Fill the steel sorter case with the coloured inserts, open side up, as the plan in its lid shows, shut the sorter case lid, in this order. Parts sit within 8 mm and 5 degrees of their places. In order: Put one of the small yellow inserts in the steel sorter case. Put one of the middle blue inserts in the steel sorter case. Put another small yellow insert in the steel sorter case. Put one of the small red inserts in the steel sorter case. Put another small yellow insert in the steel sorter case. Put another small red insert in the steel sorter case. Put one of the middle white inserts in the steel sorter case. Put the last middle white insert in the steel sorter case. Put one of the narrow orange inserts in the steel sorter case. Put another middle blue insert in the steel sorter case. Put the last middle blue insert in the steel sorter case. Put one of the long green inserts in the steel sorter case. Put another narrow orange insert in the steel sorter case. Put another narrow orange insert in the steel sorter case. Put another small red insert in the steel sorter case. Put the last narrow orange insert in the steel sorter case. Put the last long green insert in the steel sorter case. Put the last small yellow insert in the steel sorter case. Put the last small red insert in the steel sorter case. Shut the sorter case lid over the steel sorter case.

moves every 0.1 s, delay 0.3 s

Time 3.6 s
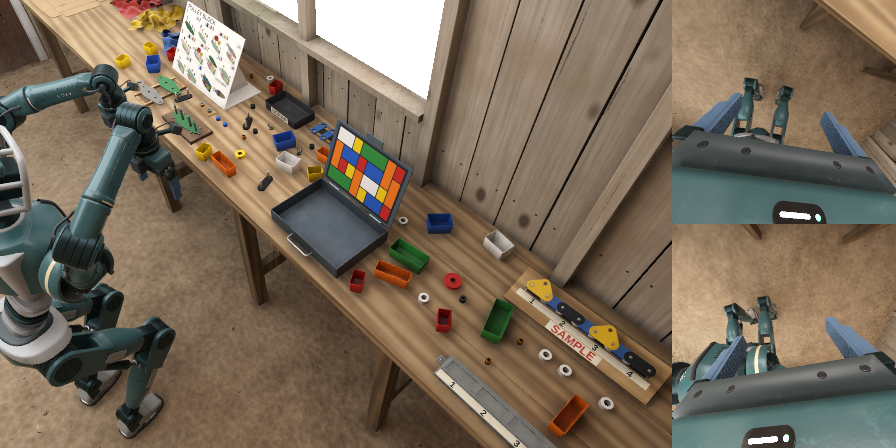C551 R395728464500600501584501445110e370708402 L353745528501600500584499446110e282711515

hold
R500498500 L500498500
R500492500e500492500 L500492500e500492500
R500485500e500484499 L500485500e500483500
R500479500e500479500 L500479500e500479500
R500475500e500478502 L500474500e502480499
R500475500e499478502 L500475500e502480499
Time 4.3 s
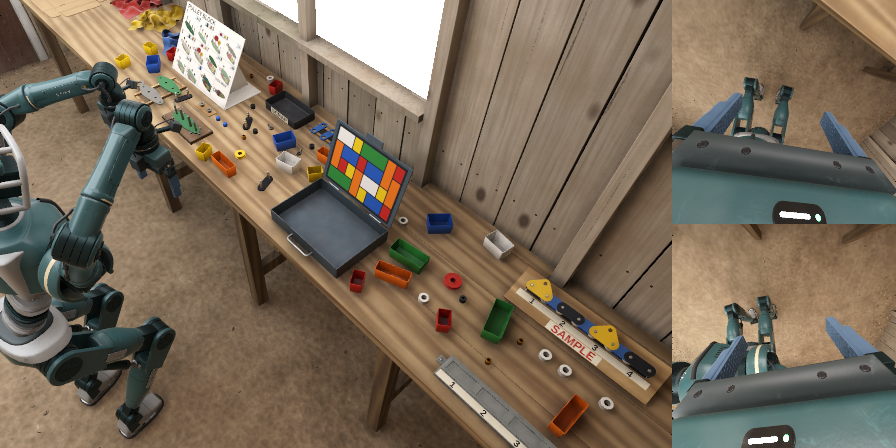C551 R395725464500600501584501445110e370707402 L353743528501600500584499446110e282710515

R500479500e500480500 L500480500e500480500
R500479500e500480500 L500480500e500480501
R500480500e500480500 L500480500e500480501
R500481500e500480500 L500480500e500480500
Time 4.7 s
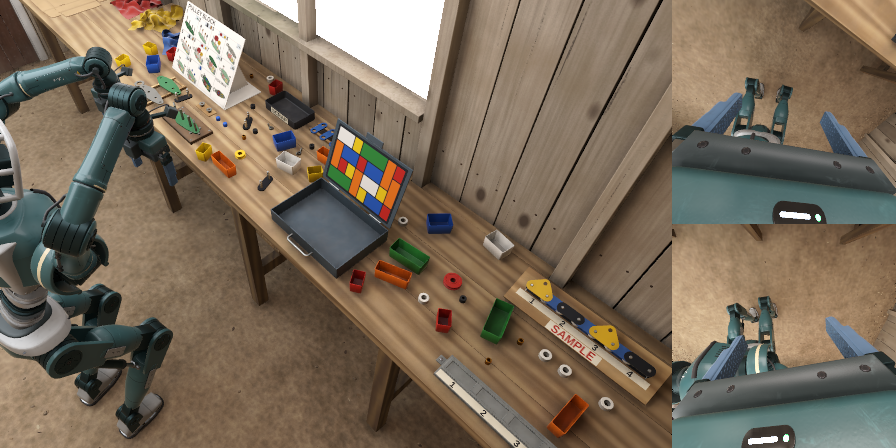C551 R395714464500600501584501445110e370697403 L353732528501600500584499446110e282701515

R500482500e500481499 L500481500e500480500
R500481500e500480499 L500481500e500480500
R500482500e500480499 L500483500e499479500
R500487500e501483497 L500487500e498480501
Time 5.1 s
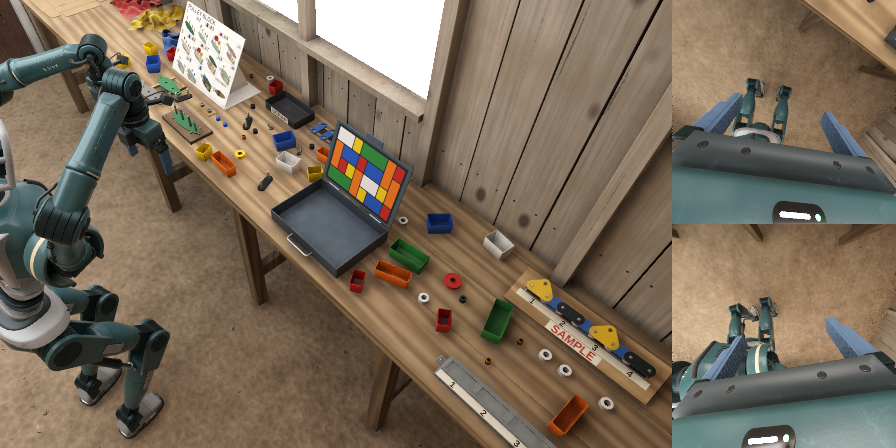C551 R395706464500600501584501445110e370688403 L353723528501600500584499446110e282692515

R500494500e501491497 L500494500e498489501
hold
hold
hold
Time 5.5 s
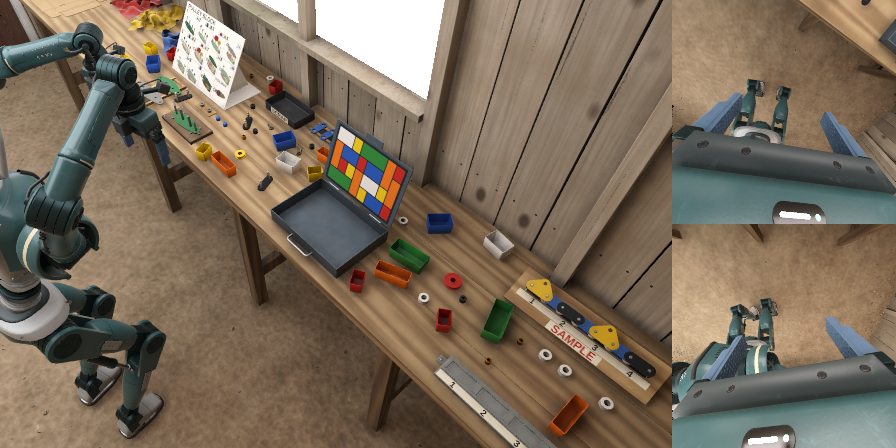C551 R395699464500600501584501445110e370680402 L353716528501600500584499446110e282683515

hold
hold
B503501501
B510504503
B518508505
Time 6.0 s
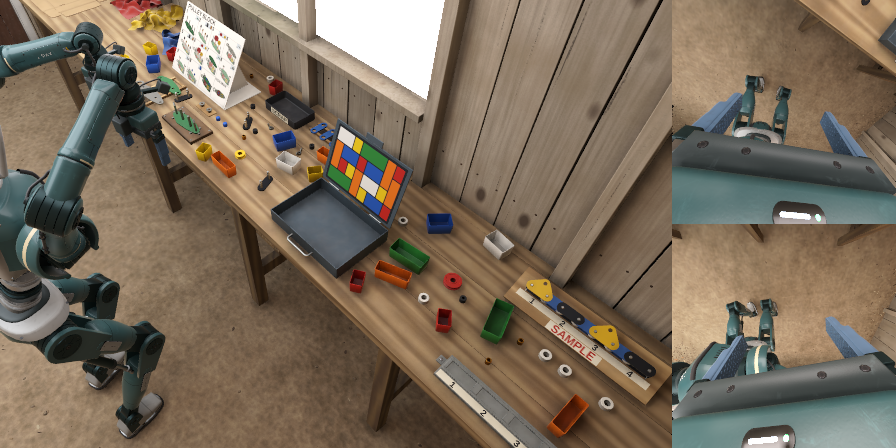C551 R395699464500600501584501445110e370680402 L353716528501600500584499446110e282682516

B525511507
B531514510
B538516512
B544519513
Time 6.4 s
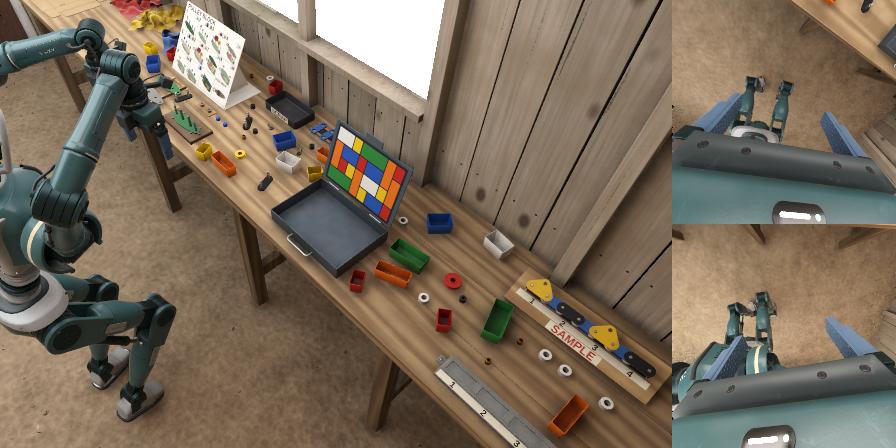C551 R396699471500600501584501446110e371679407 L353716535501600500585499447110e282682520

B549521514
B553523516
B556525517
B559526518
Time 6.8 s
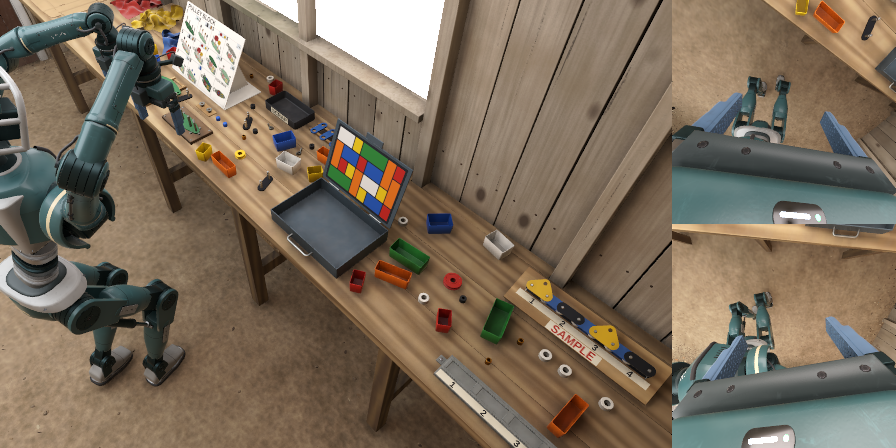C551 R398699494500600501586501450110e376679428 L353716556501600500587499450110e282682537

B561527519
B563528519
B564528519
B563528519
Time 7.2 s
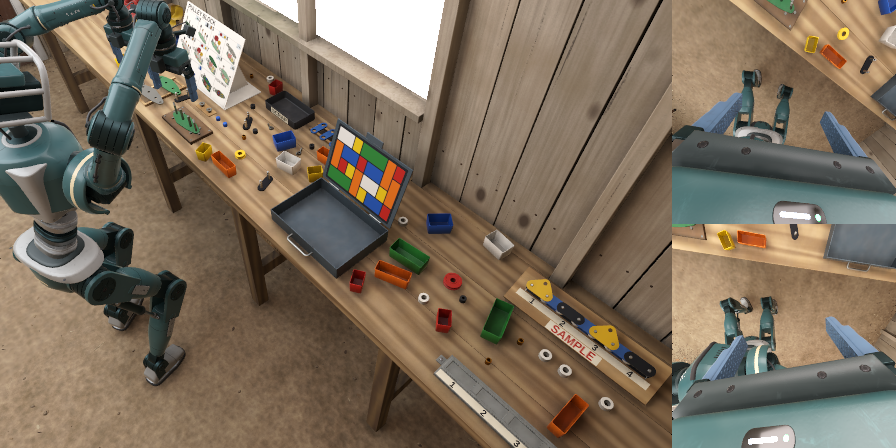C551 R400699528500600501589501454110e381679459 L351716587501600500589499455110e282682564

B561527519
B558526518
B556525517
B552523515
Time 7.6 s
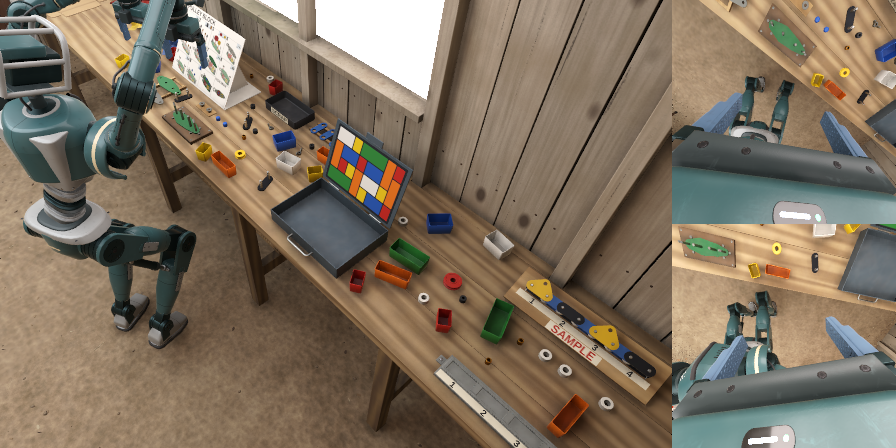C551 R399699566499600501592501460110e385679496 L347716622501600500592499460110e279682594

B547520514
B541518513
B536516511
B529513509
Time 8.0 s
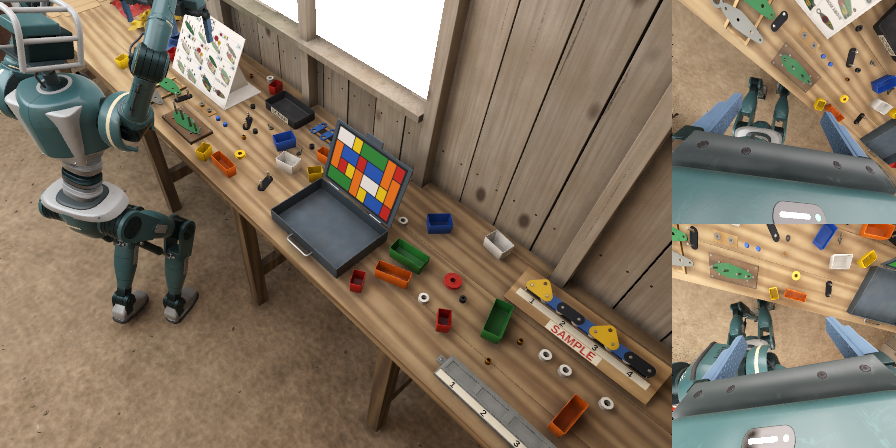C551 R397699598500600500593501464110e386679528 L342717652501600500594499465110e276682621

B523509507
B515506504
B508503502
hold
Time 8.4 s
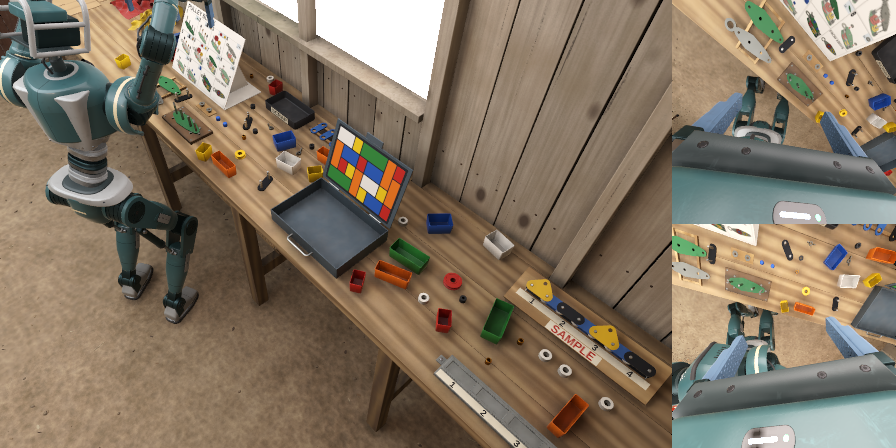C551 R395699618500600500595501467110e386679550 L338717670501600500595499468110e273682638

hold
hold
hold
hold
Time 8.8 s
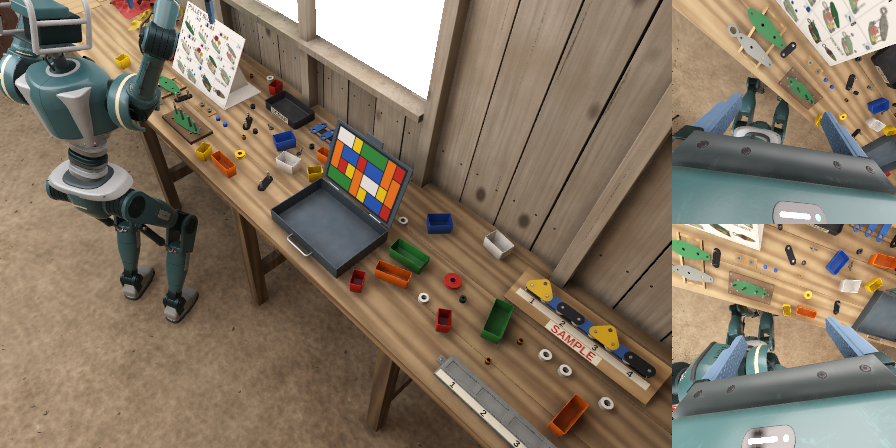C551 R395699621500600501595501468110e386679555 L338716673501600500595499468110e272682643

R505510494500502500460e512509494 L495506508499496500460
R511522487499504500460e526521487 L489514518498490500460e489504517
R518535481498507501460e530530480 L483523530497482501460e482509528
R522545476498510501500e525533472 L478530538496475501460e481511530
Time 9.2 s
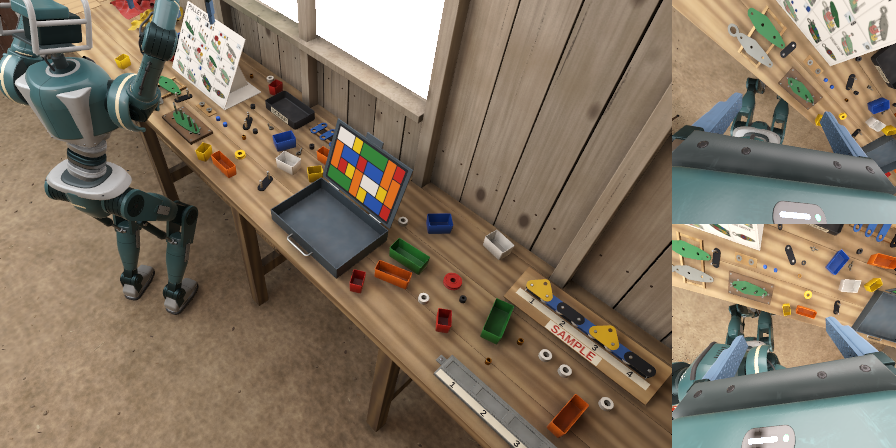C551 R395699621500600501595501468110e386679555 L338717673501600500595499469109e272682643

R523550472498511501500e518534469 L476532541496470500460e480512529
R524550471497511501460e514534469 L476531541495468500460e480516530
R524550472497512501460e505528471 L478530539495468499460e479519530
R524550472497513501460e500526471 L480530538495467498460e478521528
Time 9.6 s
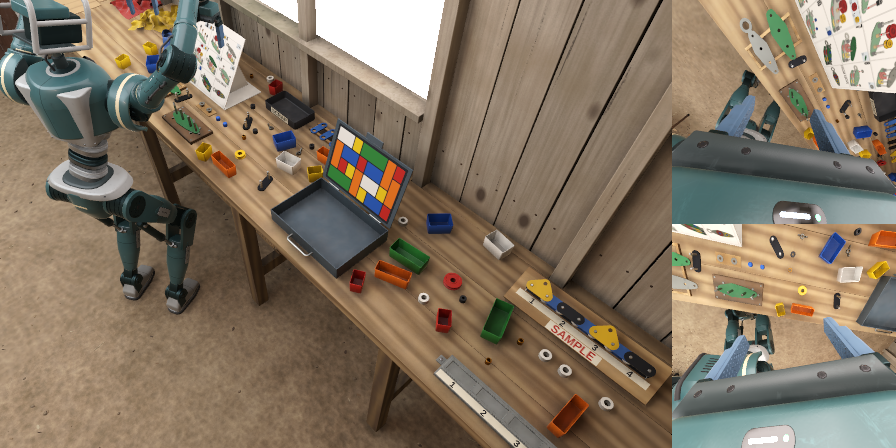C551 R403717612498600498590501456100e397691546 L329728687501600495600499500073e265685653

R523550471497514501460e498527473 L480528536496467498466e479520524
R523550471497514502460e495522476 L481526535496467497500e480519521
R524550471497515503460e491515479 L483526535496467496500e479519519
R524550472497515502466e490509483 L483525535497467496500e478521518
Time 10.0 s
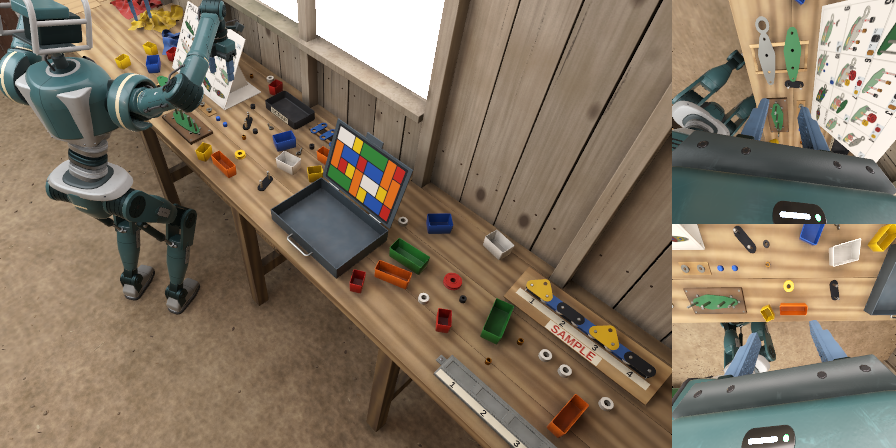C551 R414739599495600495580501440064e401705533 L319742704507599488587499549037e256694666

R522552473497515502500e491506487 L483525535497467496500
R520553476497516503500 L483525535498468495500e480518512
R515557483498517503500 L483526535499467495500e479519512
R507558493498517503500 L482526536499467495500e482516509
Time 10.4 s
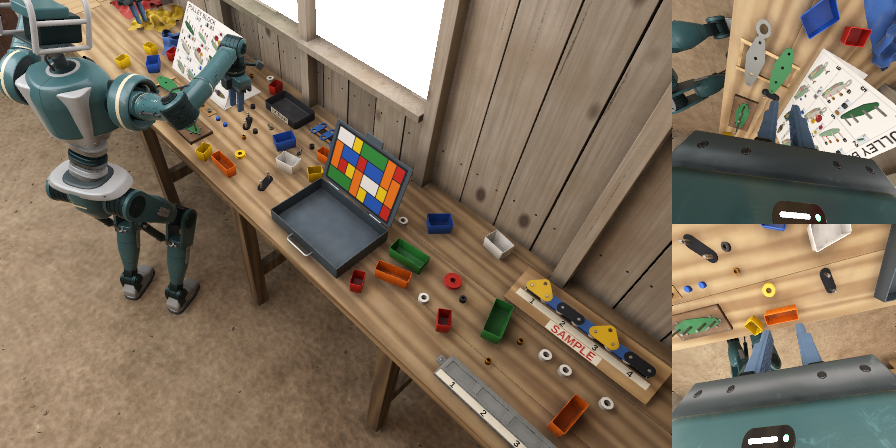C551 R424762586490599493564501423028e398713523 L311753720519598489552500585017e247703675

R491551511498517503500 L482526538500467495500e484516508
R477540530498517503500 L482526539500467494500e485518507
R467524542498517503500 L481528540501467494500e488518507
R462511547499518503500 L480531541502468495500e490520507
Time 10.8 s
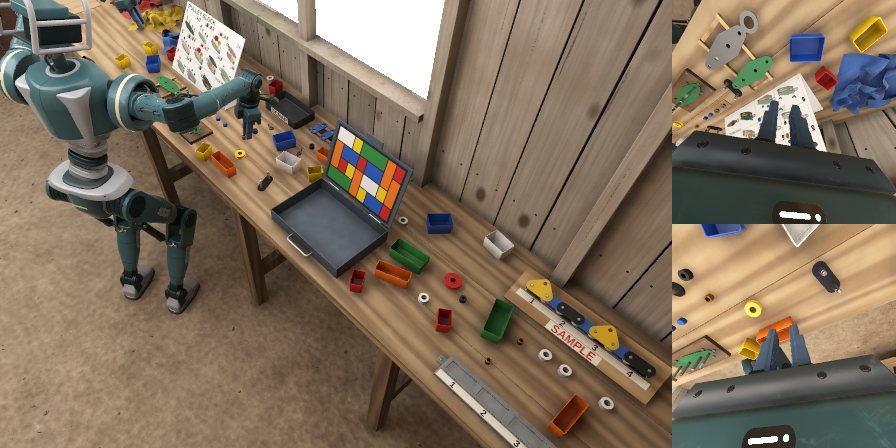C551 R429787581483598493542501409017e398716522 L303765736530595499504500600017e238710680

R460503549499518504500 L482534542503468495500e497522508
R460499550500518504500 L484538543503467495500e504525508
R460496551500518504500 L490543541503469496500e513531509
R460495551500519504500 L496545537503473497500
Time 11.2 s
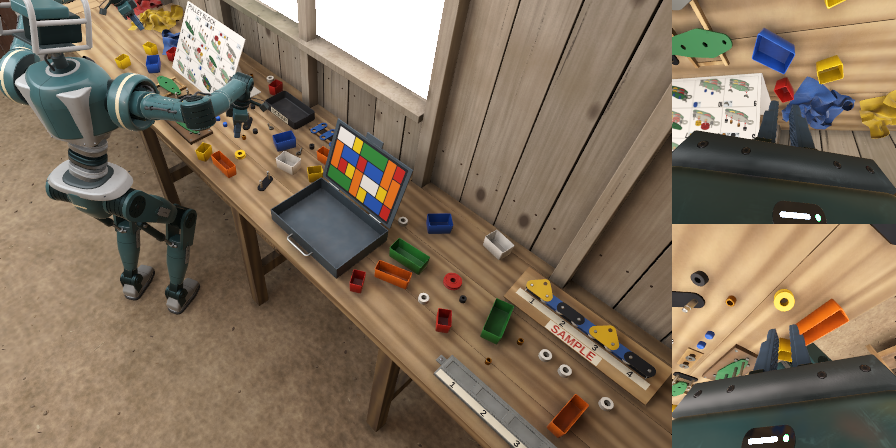C551 R413797600476597496517500401017e408721530 L294778754534593517455500589017e233719683

R460496550501519504500 L501538526503481498500
R460496551502519504500 L505526515502490499500
R460496551502519504500 L504512507501496500500
R461496551502519504500
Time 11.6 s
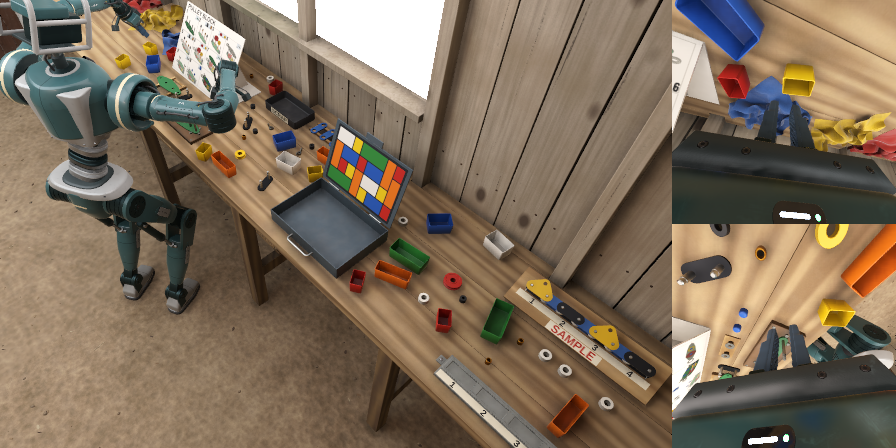C551 R395795622470595503489500401017e419734544 L290797771528590534422501562017e239732687

R461496551502519504500e500539558 L501500500
R460496552502518504500
R460495552503518504500
R460496551503518504500
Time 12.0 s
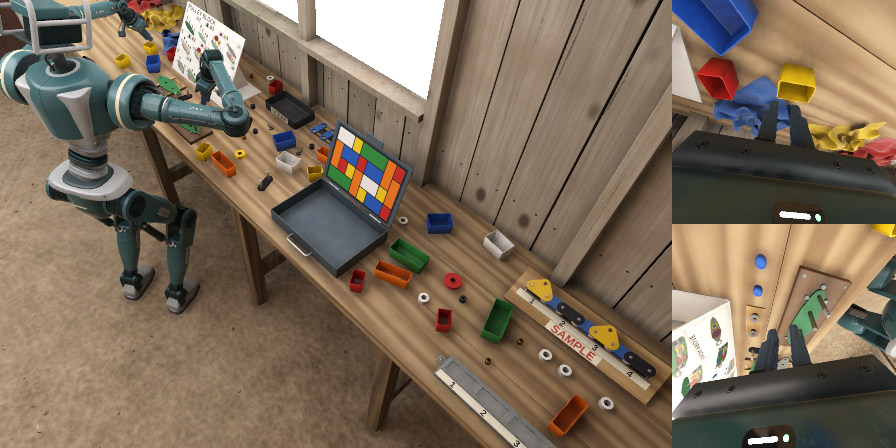C551 R377793645467593514462501408017e425756566 L291802773526589537418500557017e244738687

R461496551503517504500
R461496552503517503500
R461496551503517503500e474500552
R462496551503517503500
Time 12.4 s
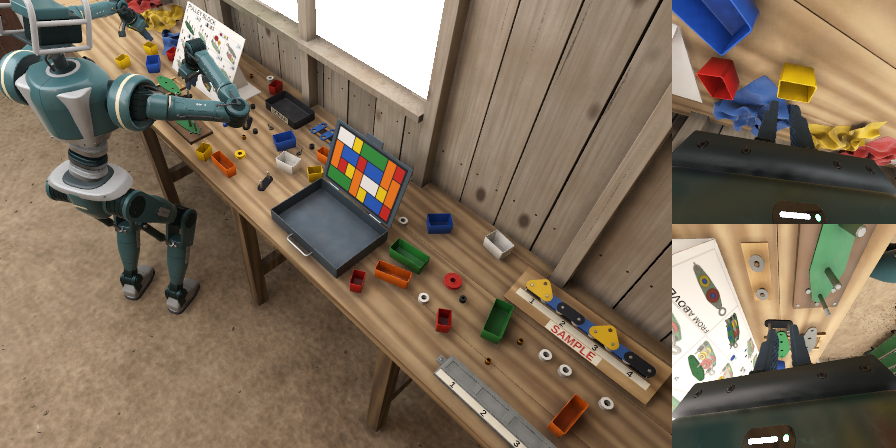C551 R360791668467591526439500421017e420768593 L291802773526589537418500557017e244738687

R462496551504516503500
R462496551504516502500
R462496551504515502500
R462497552504515502500
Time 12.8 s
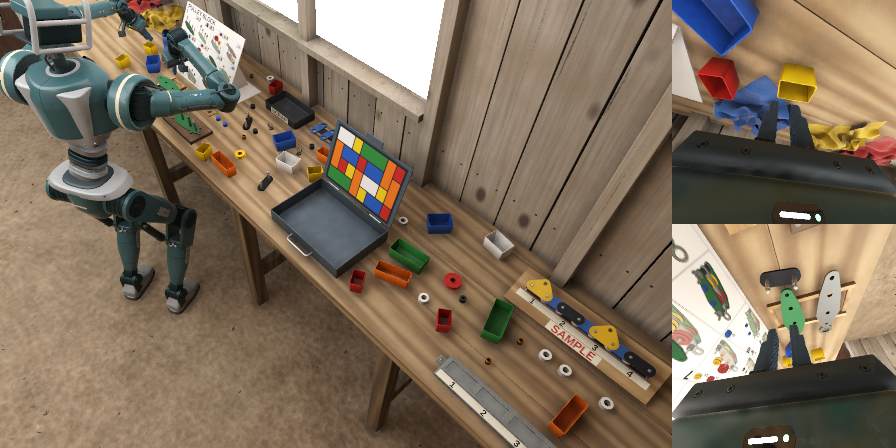C551 R342789690471588537421500439017e408769617 L291802773526589537418500557017e244738687

R463497551503514502500
R463497551503513501500
R463500551503513501500
R463505550504512501500
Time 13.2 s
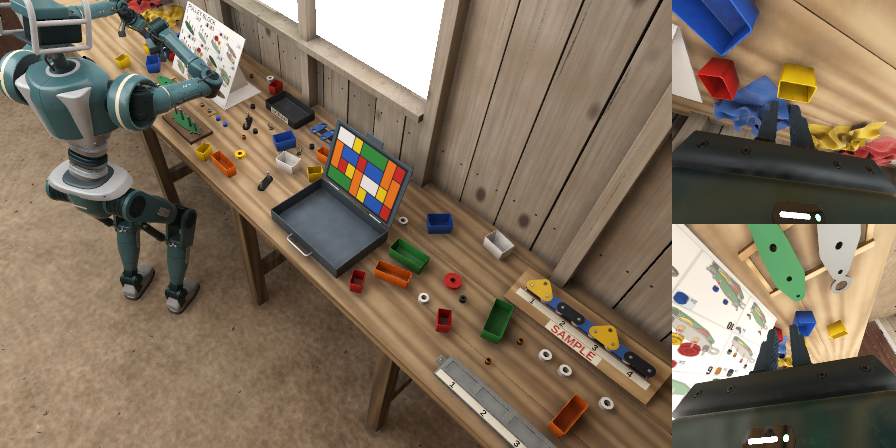C551 R325788713478585547409500458017e389768635 L291802773526589537418500557017e244738687

R468516544503511500500
R473525539503510500500
R483529527503508501500
R493529514502505500500
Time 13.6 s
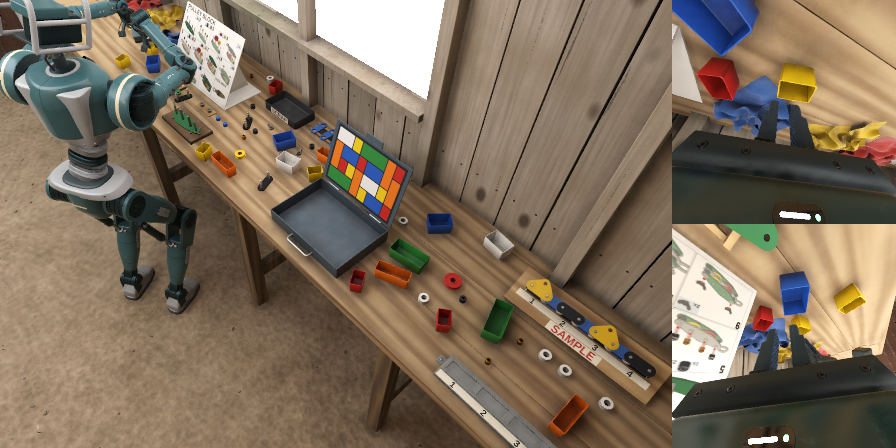C551 R308789735486583554403500475017e365761648 L291802773526589537418500557017e244738687

R500521505
R501509502
hold
R501501500
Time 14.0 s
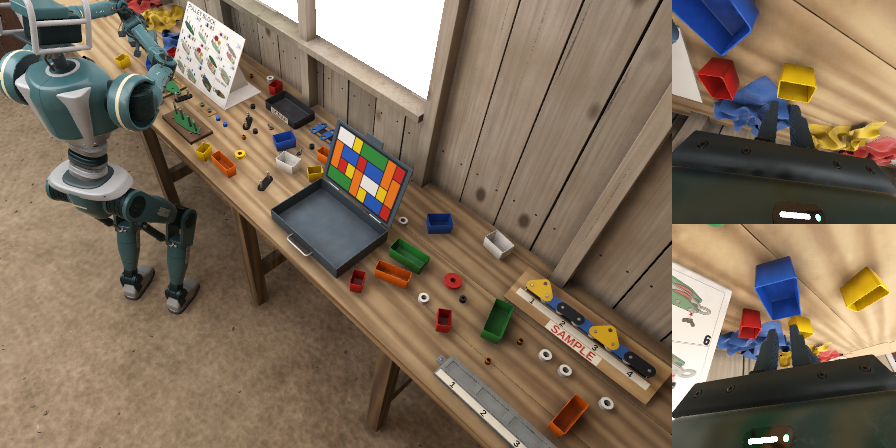C551 R301800744492582557401500485017e346760650 L291802773526589537418500557017e244738687

hold
R499501499 L496501504500497500500
R497503498500498500500 L491503509500493500500
R497507498 L492507508500494500500
R499511499 L496512504
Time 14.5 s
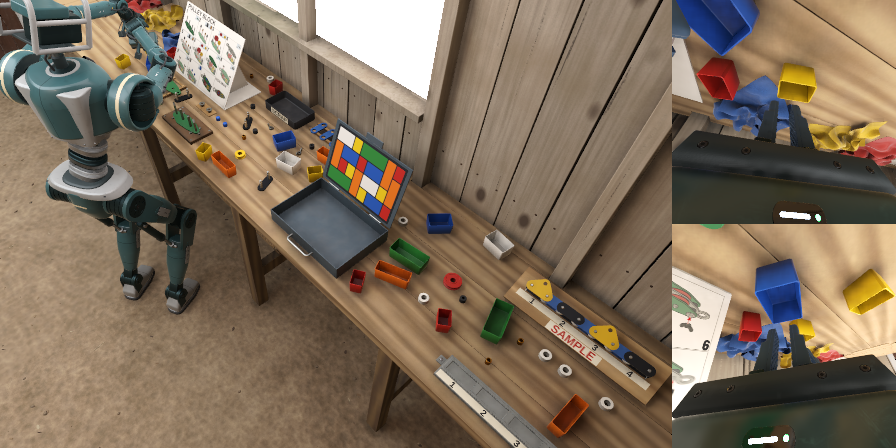C551 R301801744492582557401500485017e346761649 L291802773526589537418500557017e244738687

R499512500 L500514501
R500513500 L501514500
R500513500 L500514500
R500513500 L500514500
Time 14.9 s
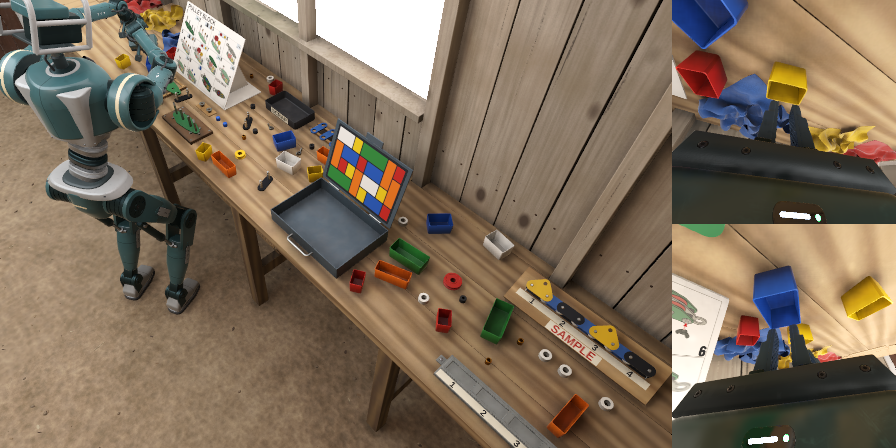C551 R300804743491581557401500484017e346763649 L288805776523589538414500551017e247742687

R499510500 L500511500
R500506500500500500515 L500506500500500499515
R501503500
hold
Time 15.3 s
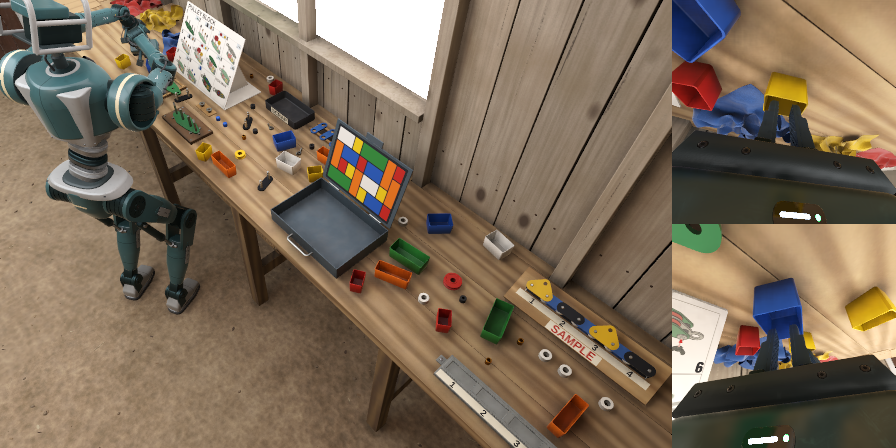C551 R300810744491581557401500484017e345765648 L288811776523589538414500551017e248746687

hold
hold
hold
hold
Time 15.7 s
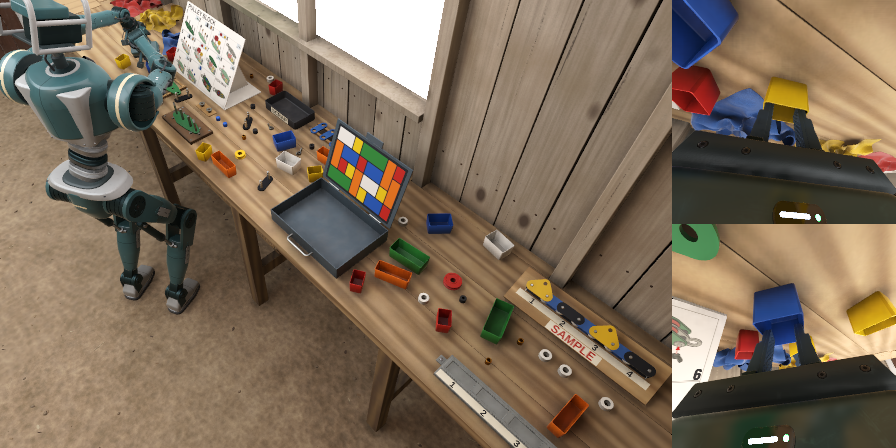C551 R300812744491581557401500484029e345766648 L288813776524589539414501551029e248747687

R501491493 L496489495
R503479485500499500500 L493476489500502501500
R504465474499492500500 L488461479499511502500e460464498
R507457465496485499500e540497497 L485454469497521503500e453467495
R514458458495478498500 L482458463496529504500e455474491
R521465454494472497500 L481469460495534505500e463482490
